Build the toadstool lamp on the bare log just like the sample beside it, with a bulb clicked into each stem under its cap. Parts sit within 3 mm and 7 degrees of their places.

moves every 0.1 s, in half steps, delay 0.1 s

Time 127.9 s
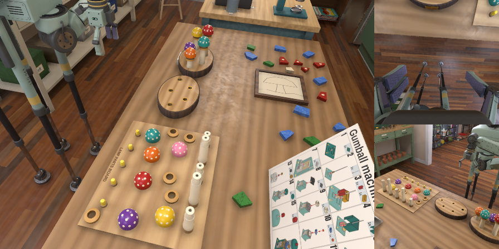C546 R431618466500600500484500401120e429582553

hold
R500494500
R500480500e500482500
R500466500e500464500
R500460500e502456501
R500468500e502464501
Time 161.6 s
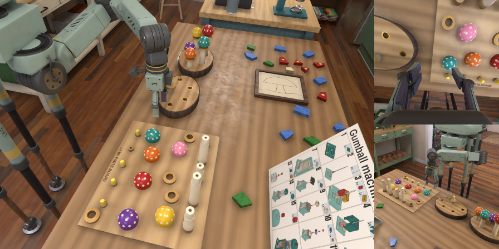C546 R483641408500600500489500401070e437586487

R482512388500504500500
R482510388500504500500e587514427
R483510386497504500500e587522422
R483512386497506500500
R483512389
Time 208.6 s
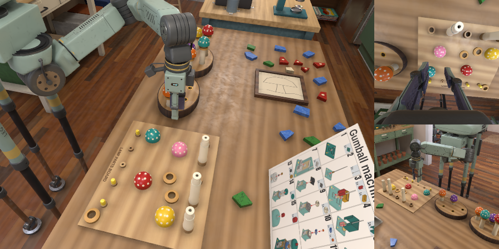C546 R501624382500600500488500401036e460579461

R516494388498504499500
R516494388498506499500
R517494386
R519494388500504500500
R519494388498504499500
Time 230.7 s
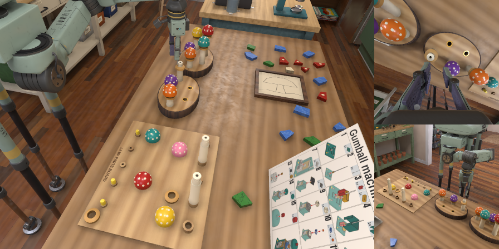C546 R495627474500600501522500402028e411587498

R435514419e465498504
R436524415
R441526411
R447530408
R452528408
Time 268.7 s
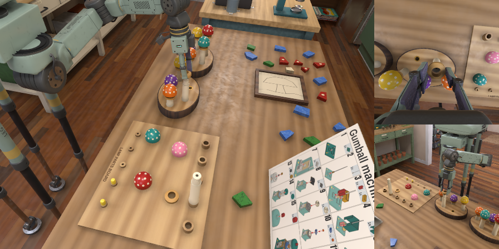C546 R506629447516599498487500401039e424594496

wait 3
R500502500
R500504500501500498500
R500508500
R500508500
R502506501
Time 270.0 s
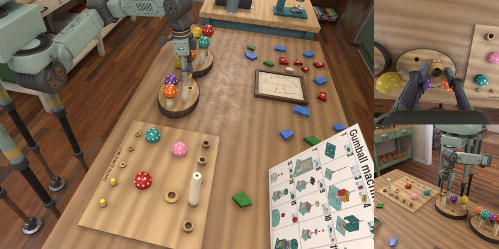C546 R507631447512599499487500401039e427594495

R503506500503500515500
R500508500503500515500
R500508500502500513500
R500510500
R500512500
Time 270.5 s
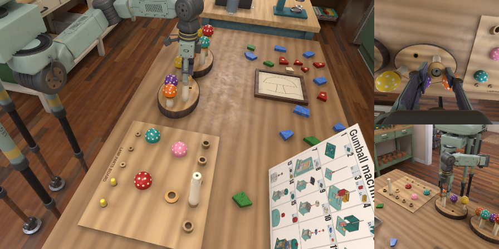C546 R508633447500600500487500401039e432593492

R500512500
R500512500
R500512500
R500510500
R500510500
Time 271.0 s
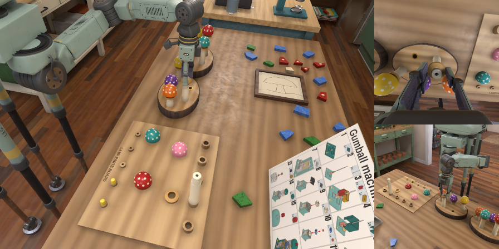C546 R508636447500600500487500401039e432594492

R500510500
R500512500
R500510500
hold
hold
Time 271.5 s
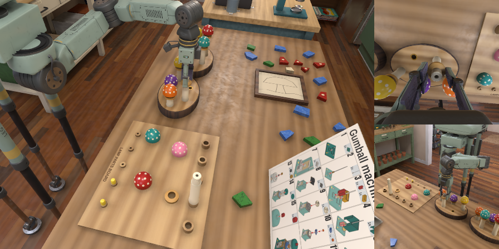C546 R508638447500600500487500401039e432596493

R500502500500500500512
hold
hold
hold
R500500500
hold
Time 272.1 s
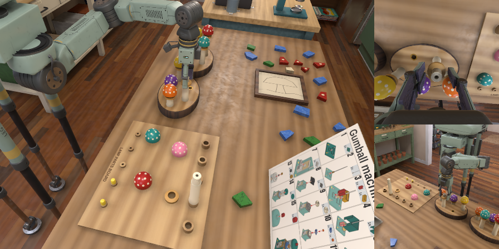C546 R508638447500600500487500401052e432596493

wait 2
R500476500499500502476
R500448497
R493424484
R482420466500502500500
R465444439
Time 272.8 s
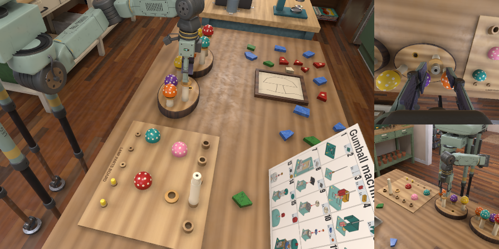C546 R507629446500600500487500401041e433591491

R453478416500502500500
R448508406500502500500
R446524402e515492489
R447532405499502502500e520492486
R448536404499504502500e525492482
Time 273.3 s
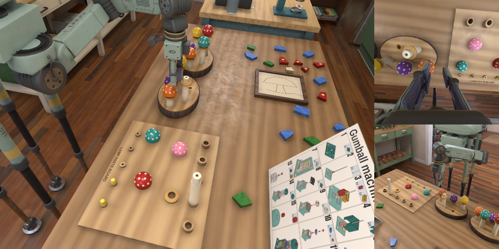C546 R496624426501600500485500401028e435586488

R446536402
R447536405499502502500
R445536404499502502500
R448536404
R446534402497504500500
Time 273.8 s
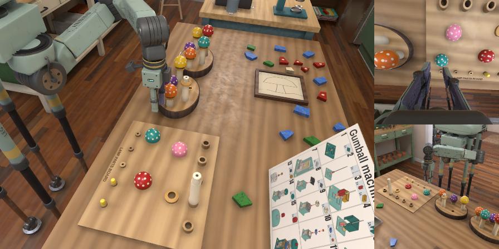C546 R482633401500600501483501401028e443583482

R447534405e561504444
R448534406e568518437
R448536404499502502500e570512426
R449534405e564502418
R448532406500502500500e569522409
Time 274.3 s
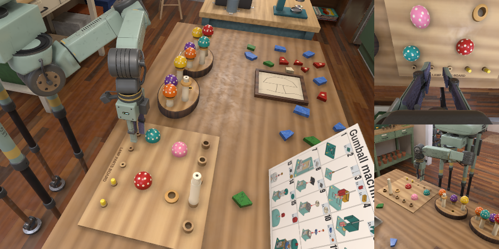C546 R468642376500600500481500402028e460584466

R447538405498504499500e565528401
R451540412
R460540430
R473536451
R488528474
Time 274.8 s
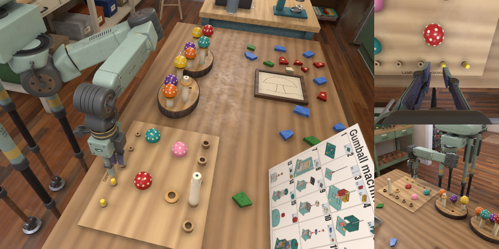C546 R455652353500600501479501402028e474587441

R496516492
R500506500
hold
hold
hold
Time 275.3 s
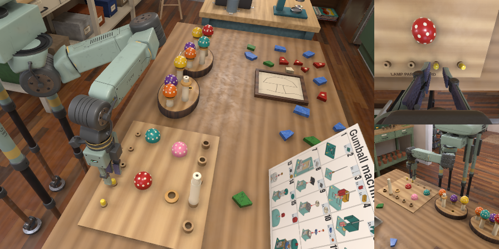C546 R453656350500600500479500402028e476588437

hold
R502516501500502500493
R502530501
R502532501
R500524500
hold
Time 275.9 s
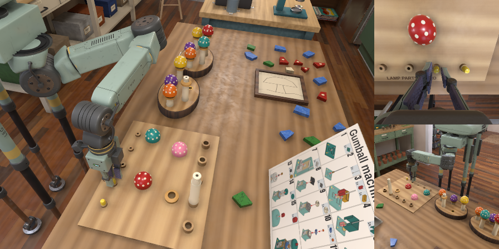C546 R454661350500600500478500402021e476590437

R500504500
hold
hold
R500500500500500500479
hold
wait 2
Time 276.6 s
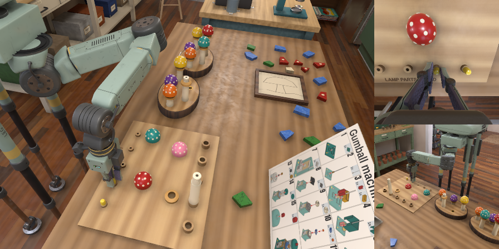C546 R454662350500600500478500402013e477591437

hold
hold
hold
hold
R500494500
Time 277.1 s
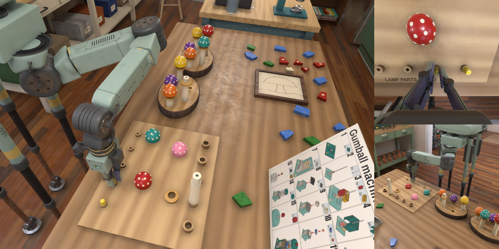C546 R454662350500600500478500402011e477591437

R500482500
R507464511
R515450529500498500500
R527446549
R539448572502498501500
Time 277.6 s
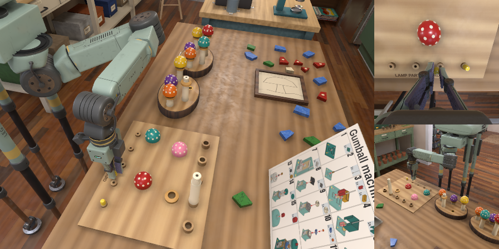C546 R456654354500600500479500402011e475589441

R548458585502498501500
R552464594
R553468595500498500500
R550470592501496498500
R552470594
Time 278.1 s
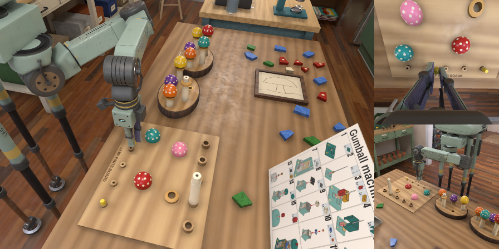C546 R468644377500600499481499402011e463590465

R552468594503498500500
R553468595502498501500
R553470592e446500549
R552470594501496498500e435474542
R552470594e440470533
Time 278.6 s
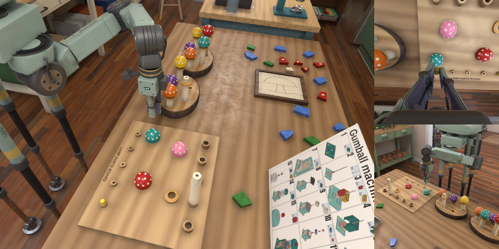C546 R482636401499600499483499402011e448593482

R552470594e454488527
R553470595502498501500e464496522
R553470592e460472513
R553468592501496498500e464470509
R552470591e475484508
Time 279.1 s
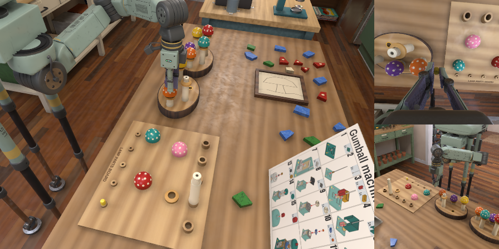C546 R496627426499600500485499401011e435588488

R552476594
R547484581503498500500
R535498564
R525508542
R510514519
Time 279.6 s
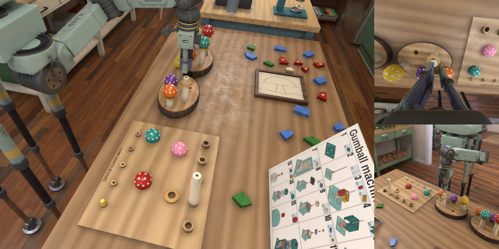C546 R507623446499600500487500401011e432587490

R503512503500500500500
R500508497
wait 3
R500500500
hold
hold
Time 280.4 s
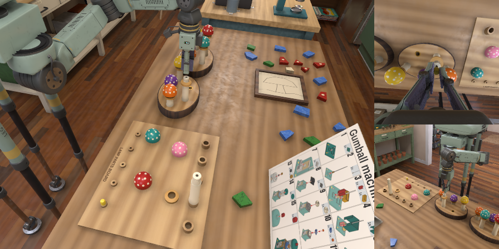C546 R508625447500600500487500401011e432588490

R498508499
R498516499
R498520499
R500518500
R500520500
R500524500
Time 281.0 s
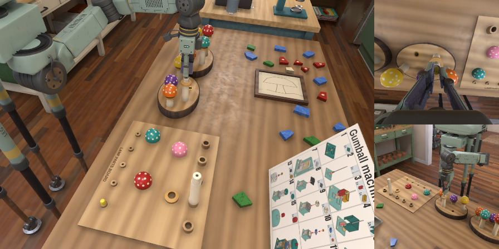C546 R507629447499600500487500401011e432590491

R500530500
R500538500
R500540500
R500536500
R500514500
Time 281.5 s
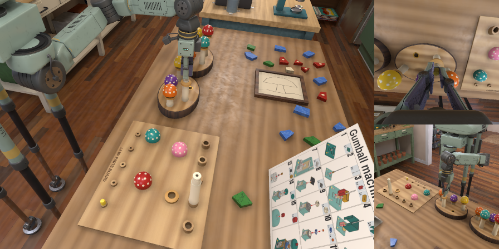C546 R507631447501600500487500401012e432591492

R500496500
R500492500
R497490500500500500500
hold
R500498500
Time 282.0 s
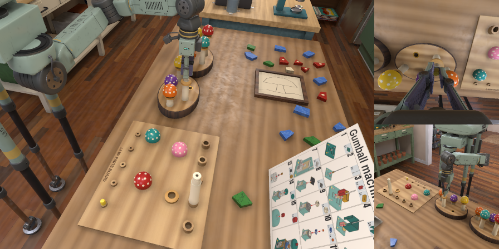C546 R507630447500600500487500401011e432591491

hold
R500500500500500500510
hold
hold
hold
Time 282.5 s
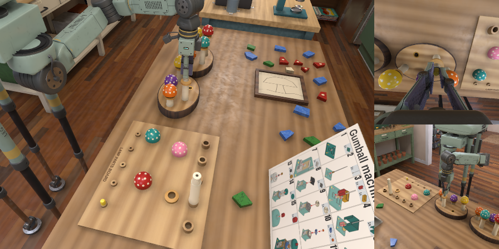C546 R507630447500600500487500401018e431591492

hold
hold
R500488500500500500540
R498474496500500500540
R490460484500500500540
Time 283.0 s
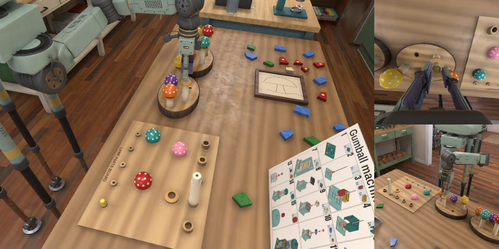C546 R507629447500600500487500401028e432590491

R480456465500502500538
R463478438
R452508420502504501500e502488494
R447532414502504501500e505498497
R449542412499504502500e511504496
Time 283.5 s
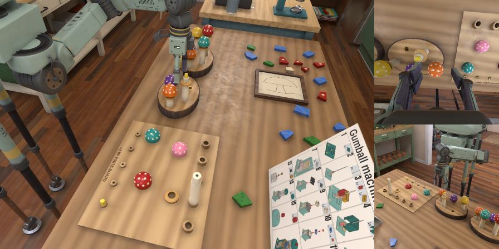C546 R499624433500600501485501401069e432586490

R449548412497504500500e516504493
R450548413499504502500
R450550416499504502500
R450554416499504502500
R457562427497504500500
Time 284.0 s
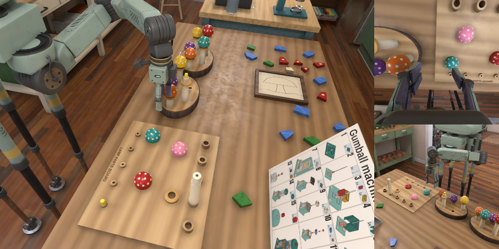C546 R486637411500600501482501402069e437586487

R460570435498504499500
R474566457500504500500
R487556476
R495538490
R498522496497500500500
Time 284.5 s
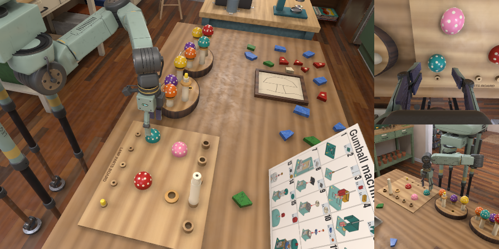C546 R478653399500600501479501402069e446590483

R500508500
hold
hold
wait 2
R500526503500500500494
R500550506
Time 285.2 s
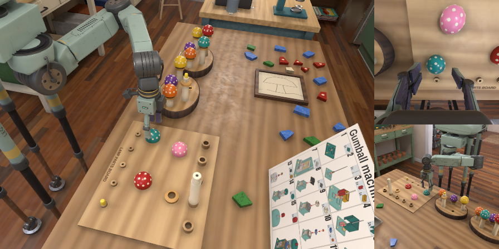C546 R478654399500600500479500402069e446592483

R500556503
R500540500
R500520500
R500508500
hold
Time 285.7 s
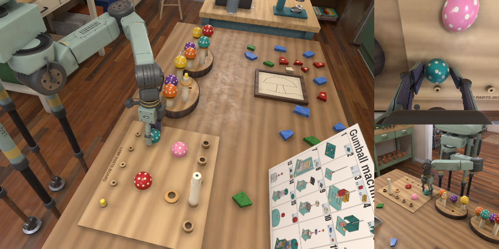C546 R478665399500600500479500402063e447597484

hold
R500500500500500500485
hold
hold
hold
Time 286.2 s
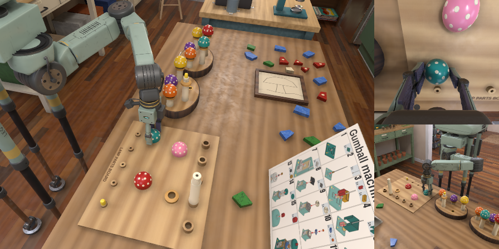C546 R479665399500600500479500402054e447597484

hold
hold
R500498500
R500492500
R502482501
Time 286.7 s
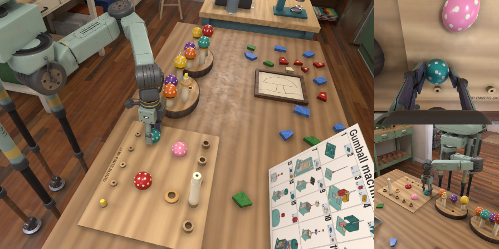C546 R478665399500600500479500402053e447597484

R503462503
R503440505
R508420515500498500500
R515410526500496500500e472458505
R525410542
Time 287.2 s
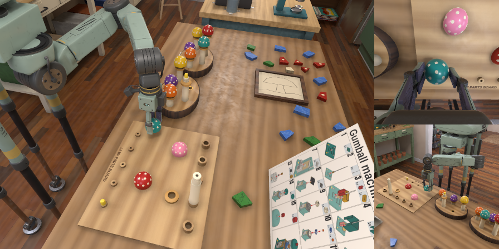C546 R480650401500600500480500402053e444592484

R531418553502498501500
R540430568502496501500
R545442574500496500500
R548452580500496500500
R551456585
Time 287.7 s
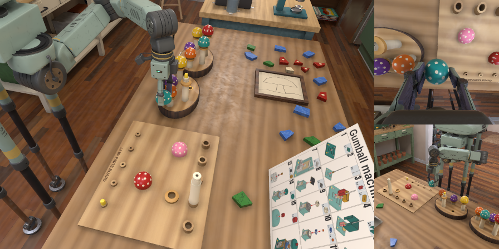C546 R491630419500600499483499401053e434586488

R551460585503496500500
R550464584501496498500e483490504
R551468585501496498500
R549476581501496498500
R540498565
